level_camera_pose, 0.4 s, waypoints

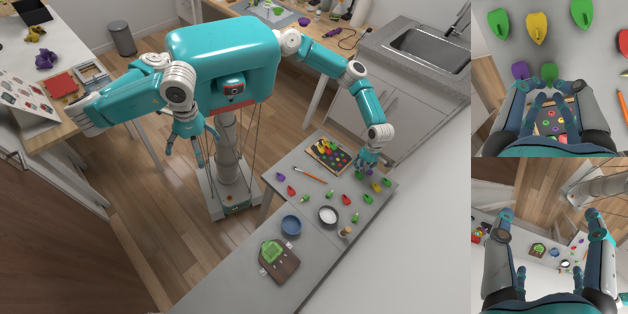R -116 527 389, 0 100 0, 93 0 37, 126, tips 0 -73 123, 72 0 123, 0 72 123, -72 0 123. L 591 902 539, 8 98 -16, -27 -13 -95, 19, tips 0 16 123, 16 0 123, 0 -16 123, -17 0 123. Base. Camera 965, 1 83 55, 100 -1 0
R471632347500600500593500537126t500500500i500500500m500500500r500500500 L648726385508598484473487405019t500500500i500500500m500500500r500500500 B500500500

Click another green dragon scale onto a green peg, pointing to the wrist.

L648733384509598485477487404019
